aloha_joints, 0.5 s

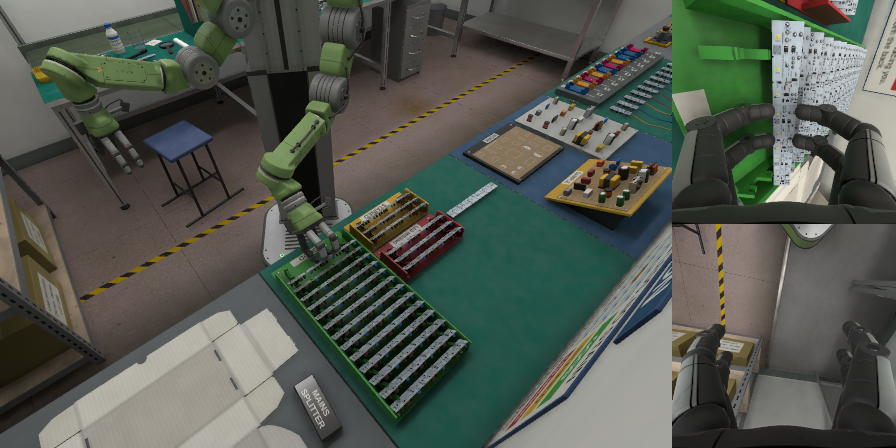R joints 55 -33 74 72 119 150 16, 277 -476 152, 0 0 -100, 67 74 0, 126, tips 18 -74 147, 18 74 147, -18 74 147, -18 -74 147. L joints -29 10 13 65 111 82 51, 609 94 36, 61 43 -67, 54 39 75, 19, tips 19 18 130, 18 -17 130, -18 -17 130, -18 17 130. Torso joints 758. Base. Camera 1126 112 736, -67 1 -74, 6 100 -4
[-0.511, 0.170, 0.223, 1.137, 1.929, 1.438, 0.891, 0.15, 0.019, 0.018, 0.130, 0.018, -0.017, 0.130, -0.018, -0.017, 0.130, -0.018, 0.017, 0.130, 0.955, -0.583, 1.298, 1.264, 2.068, 2.610, 0.279, 1.00, 0.018, -0.074, 0.147, 0.018, 0.074, 0.147, -0.018, 0.074, 0.147, -0.018, -0.074, 0.147, 0.758, 0.000, 0.000, 0.000]

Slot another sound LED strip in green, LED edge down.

[-0.527, 0.169, 0.210, 1.126, 1.919, 1.432, 0.925, 0.13, 0.019, 0.017, 0.129, 0.018, -0.016, 0.130, -0.018, -0.015, 0.130, -0.018, 0.016, 0.129, 0.955, -0.582, 1.298, 1.264, 2.068, 2.611, 0.279, 1.00, 0.018, -0.074, 0.147, 0.018, 0.074, 0.147, -0.018, 0.074, 0.147, -0.018, -0.074, 0.147, 0.758, 0.000, 0.000, 0.000]
